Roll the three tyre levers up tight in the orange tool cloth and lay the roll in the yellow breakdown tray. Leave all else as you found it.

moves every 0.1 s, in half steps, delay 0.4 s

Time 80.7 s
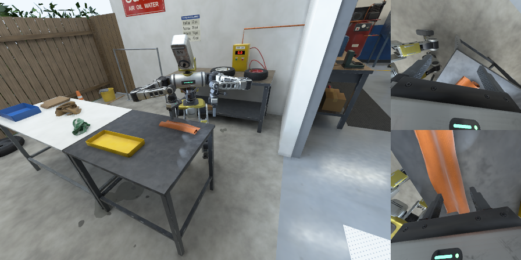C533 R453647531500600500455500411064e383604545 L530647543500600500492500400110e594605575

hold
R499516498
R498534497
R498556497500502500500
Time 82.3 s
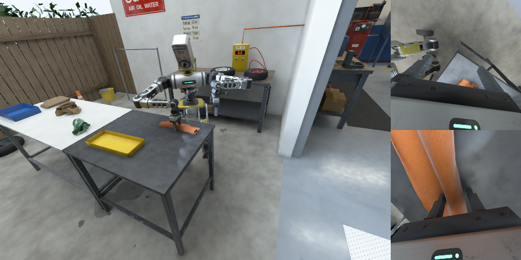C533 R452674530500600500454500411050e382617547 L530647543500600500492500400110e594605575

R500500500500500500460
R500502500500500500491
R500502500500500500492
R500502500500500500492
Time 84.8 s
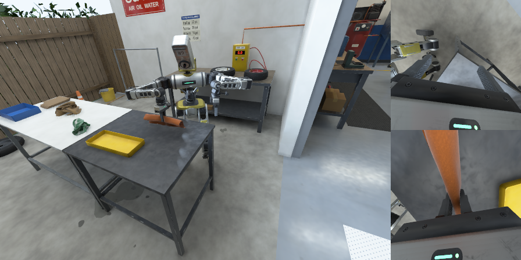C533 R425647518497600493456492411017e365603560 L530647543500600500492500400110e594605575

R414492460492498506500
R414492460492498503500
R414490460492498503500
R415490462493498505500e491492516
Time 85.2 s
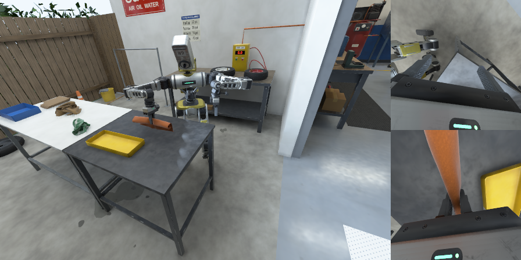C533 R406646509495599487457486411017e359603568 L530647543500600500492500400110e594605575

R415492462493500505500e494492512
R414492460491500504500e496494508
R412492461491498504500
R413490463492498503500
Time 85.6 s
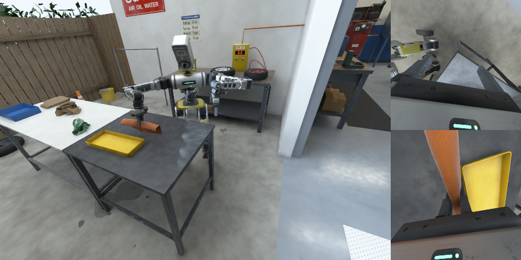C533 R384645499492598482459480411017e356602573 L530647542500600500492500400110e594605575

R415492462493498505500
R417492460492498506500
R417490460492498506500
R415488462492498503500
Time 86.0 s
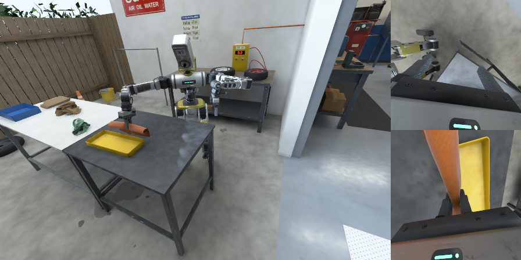C533 R367644492490597476460474412017e355602574 L530647542500600500492500400110e594604575

R418490462492500503500
R435492469493500505500
R455492477495498503500
R478492489
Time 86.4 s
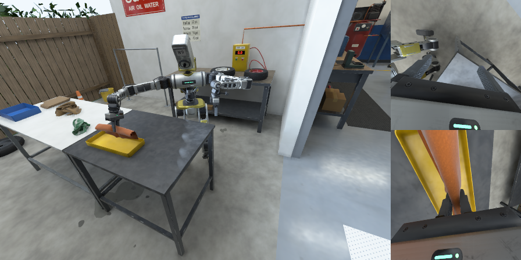C533 R348643483488595472462469413017e358602569 L530647543500600500492500400110e594604575

R493494497498500501500
R501496502
hold
hold
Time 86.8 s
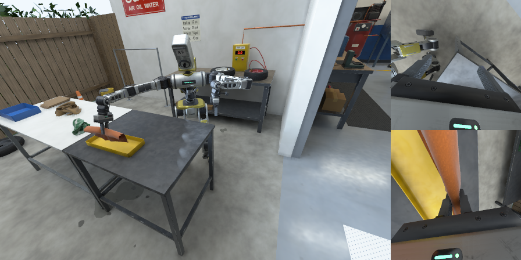C533 R335642477487594468463465414017e362601564 L530647542500600500492500400110e594604575

hold
hold
R503494501
hold
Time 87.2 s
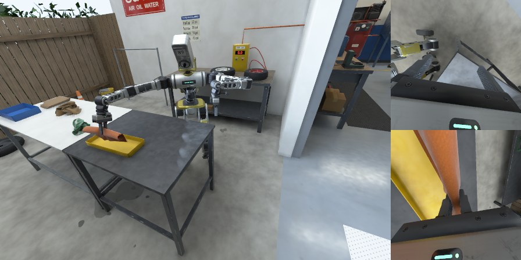C533 R335642477486594467463465414017e361601564 L530647542500600500492500400110e594604575

hold
hold
hold
hold
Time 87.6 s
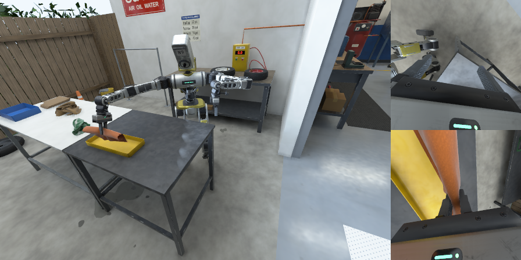C533 R335642477486594468463465414017e361601564 L530647542500600500492500400110e594604575

hold
hold
hold
hold
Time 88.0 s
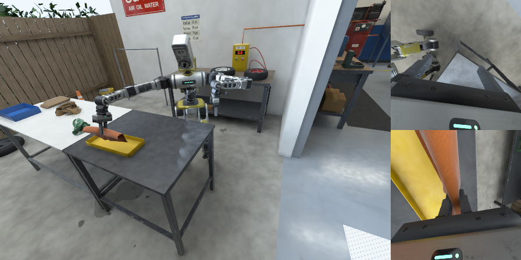C533 R335642477486594468463465414017e362601564 L530647542500600500492500400110e594604575

R501508502
R501524502
R501544502
R502556503
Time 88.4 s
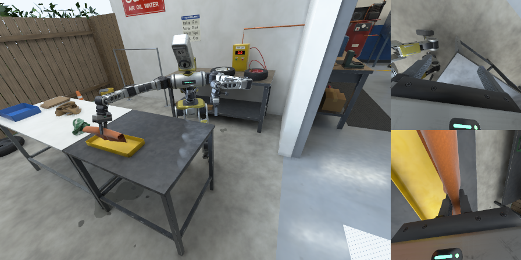C533 R335642477486594468463465414017e362601564 L530647542500600500492500400110e594604575

R506560515502500499500
R510558525508500497500
R514552534515500494500
R518548536525500490500
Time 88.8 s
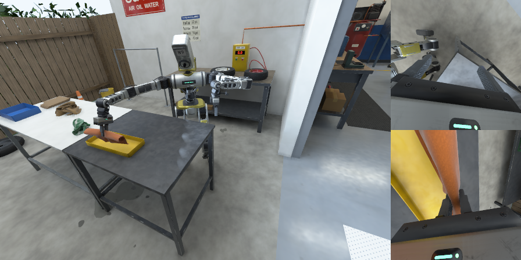C533 R336650477486594468463465414017e361605565 L530647542500600500492500400110e594604575

R517542535528500488500
R512534528526500489500
R509526523522500490500
R508520519519500492500
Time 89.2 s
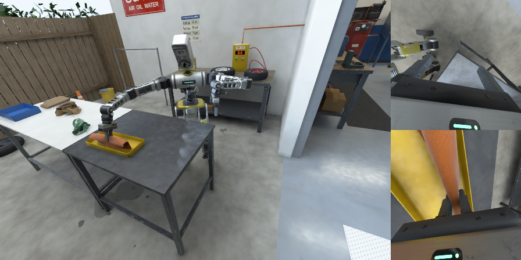C533 R338663483489596476462474411017e361608566 L530647542500600500492500400110e594604575

R507512514514500495500
R505508511508500497524
R502504506503500498500
hold
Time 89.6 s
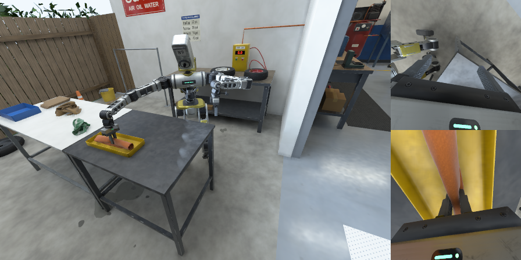C533 R341672489499600496460496408017e366610559 L530647542500600500492500400110e594604575

hold
hold
hold
hold
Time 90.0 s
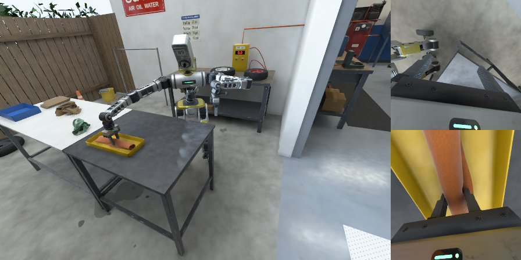C533 R341673490501600499460500408041e368611557 L530647543500600500492500400110e594604575

hold
R498502501
hold
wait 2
R500486500
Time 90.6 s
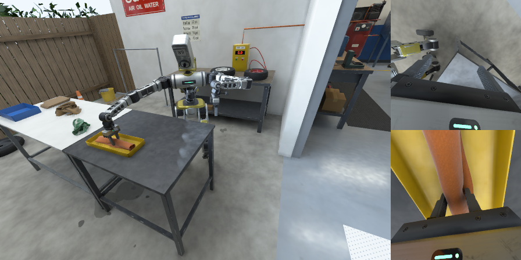C533 R341673491500600499461500408041e368611557 L530647543500600500492500400110e594604575

R500470500
R503450501
R507438503500500500508
R523436508
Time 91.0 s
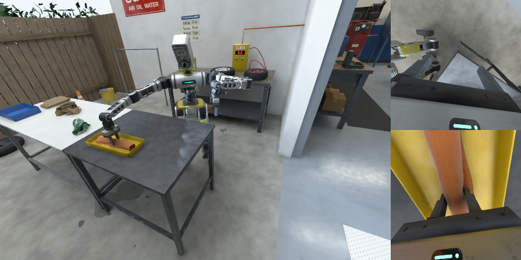C533 R341672491500600500460500408041e368610558 L530647543500600500492500400110e594604575

R540444516501500502522
R560454524
R575460531502500499535
R582462534
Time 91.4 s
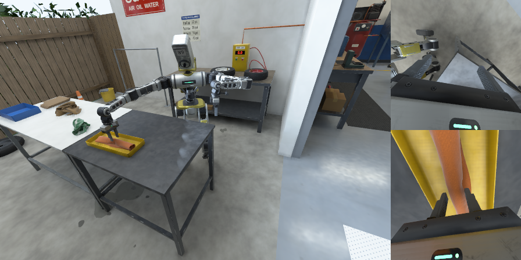C533 R343660491500600499460500408041e364606561 L530647543500600500492500400110e594604575

R584462534499500498515
R586462533e486486522
R586464533502500499513
R584464534
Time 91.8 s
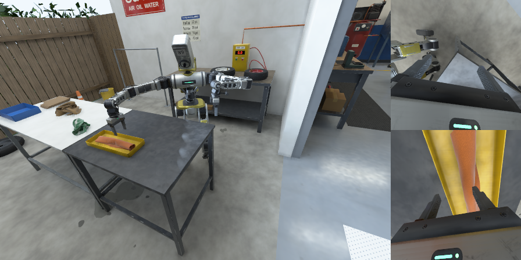C533 R358650498499600500460500408076e358604569 L530647543500600500492500400110e594604575

R583466532501500497506
R564472526
R544480518
R523490508
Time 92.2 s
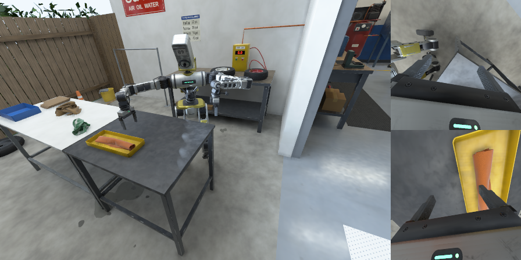C533 R379641506499600500460499408110e356601573 L530647543500600500492500400110e594604575

R508498502
hold
hold
hold
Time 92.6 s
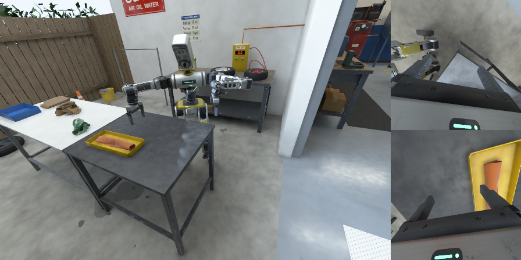C533 R387638510500600499460499408110e356601572 L530647543500600500492500400110e594604575

hold
hold
hold
hold
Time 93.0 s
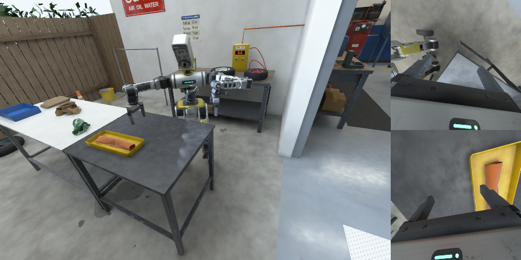C533 R387638509500600500460500408110e356601572 L530647543500600500492500400110e594604575

hold
hold
hold
hold
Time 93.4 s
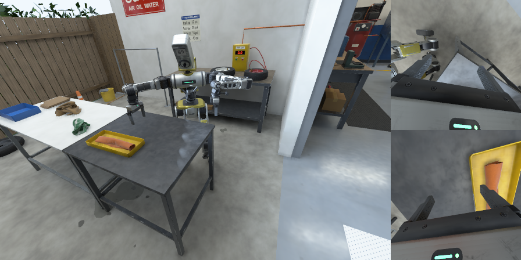C533 R387638509500600500460500408110e356601572 L530647543500600500492500400110e594604575

hold
hold
hold
hold
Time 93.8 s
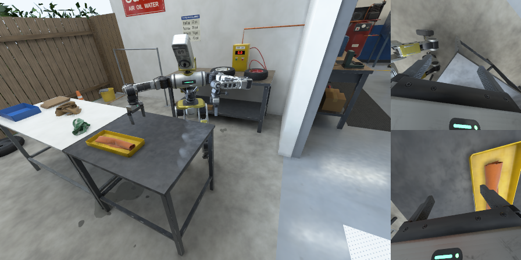C533 R387638509500600500460500408110e356601572 L530647543500600500492500400110e594604575

done
